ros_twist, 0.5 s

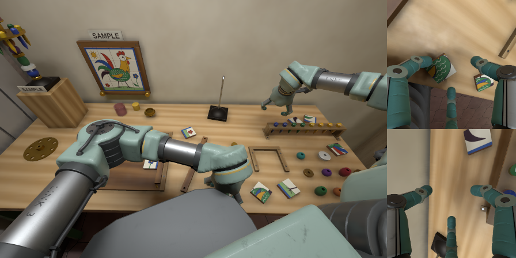R 502 -601 104, 32 -36 -88, -58 66 -48, 77, tips 0 -46 147, 40 23 147, -41 24 147. L 268 -218 54, 15 -23 -96, 55 -79 27, 77, tips 0 46 147, 40 -23 146, -40 -23 147. Base. Head -21 47. Camera 99 -33 573, 63 -24 -73, -36 -93 0

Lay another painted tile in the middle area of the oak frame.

right_twist: {linear: {x: -0.075, y: -0.257, z: -0.054}, angular: {x: 0.00, y: 0.00, z: 0.00}}
right_gripper: {position: 0.077}
right_thumb: {thumb_x: 0.000, thumb_y: 0.000, thumb_z: 0.000}
right_index: {index_x: 0.000, index_y: 0.000, index_z: 0.000}
right_middle: {middle_x: 0.000, middle_y: 0.000, middle_z: 0.000}
left_twist: {linear: {x: 0.000, y: 0.000, z: 0.000}, angular: {x: 0.00, y: 0.00, z: 0.00}}
left_gripper: {position: 0.077}
left_thumb: {thumb_x: 0.000, thumb_y: 0.000, thumb_z: 0.000}
left_index: {index_x: 0.000, index_y: 0.000, index_z: 0.000}
left_middle: {middle_x: 0.000, middle_y: 0.000, middle_z: 0.000}
cmd_vel: {linear: {x: 0.000, y: 0.000}, angular: {z: 0.000}}
head: {pan: 0.00, tilt: 0.00}
